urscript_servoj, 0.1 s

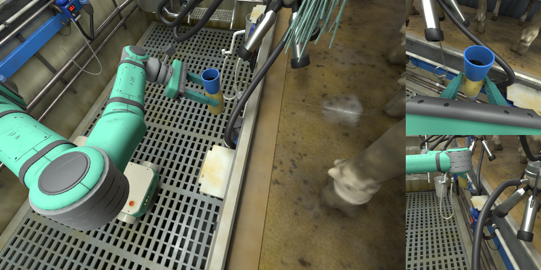R joints 19 98 -99 137 33 -95 -75, 571 304 1067, 83 20 -53, 26 -97 3, 61. Camera 691 -105 1571, -20 43 -88, 95 29 -7
servoj([0.3372, 1.7088, -1.7336, 2.3868, 0.5683, -1.6512, -1.3081])
rq_move(134)

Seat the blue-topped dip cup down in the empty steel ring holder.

servoj([0.3096, 1.7051, -1.7393, 2.3716, 0.5582, -1.6483, -1.3129])
rq_move(146)
